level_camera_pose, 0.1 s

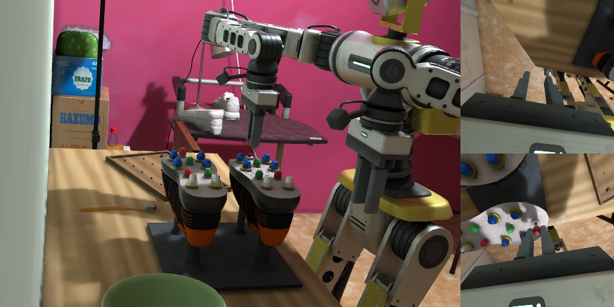R 93 337 1269, 1 100 1, -27 0 96, 15. L 249 303 849, 0 100 0, -26 0 97, 30. Base. Camera 1350, 3 28 96, 99 -12 0
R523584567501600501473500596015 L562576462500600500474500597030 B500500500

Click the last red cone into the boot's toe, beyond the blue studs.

R523588567501600500473500596000
